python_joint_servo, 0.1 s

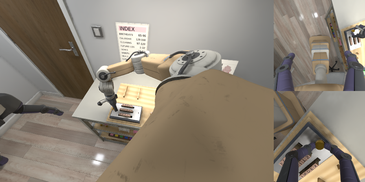R joints 59 38 -80 80 -75 -23 155, 380 -308 62, 0 0 -100, 89 -46 0, 19, tips 0 -17 146, 0 18 147. L joints 131 -12 -108 80 -70 44 -87, 347 -2 409, 0 0 -100, 0 -100 0, 126, tips 0 75 146, 0 -74 147. Torso joints 653. Base. Head -60 50. Camera 55 -69 698, 32 -56 -77, -87 -50 0
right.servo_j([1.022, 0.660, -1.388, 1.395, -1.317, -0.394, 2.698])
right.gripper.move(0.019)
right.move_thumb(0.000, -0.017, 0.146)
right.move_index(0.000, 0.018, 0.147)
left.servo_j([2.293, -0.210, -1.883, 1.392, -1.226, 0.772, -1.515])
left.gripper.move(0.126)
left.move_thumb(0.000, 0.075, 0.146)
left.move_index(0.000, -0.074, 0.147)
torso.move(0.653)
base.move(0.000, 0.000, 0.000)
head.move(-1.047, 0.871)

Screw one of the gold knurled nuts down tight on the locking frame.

right.servo_j([1.026, 0.659, -1.392, 1.392, -1.316, -0.390, 2.675])
right.gripper.move(0.004)
right.move_thumb(0.000, -0.013, 0.144)
right.move_index(0.000, 0.011, 0.144)
head.move(-1.045, 0.871)
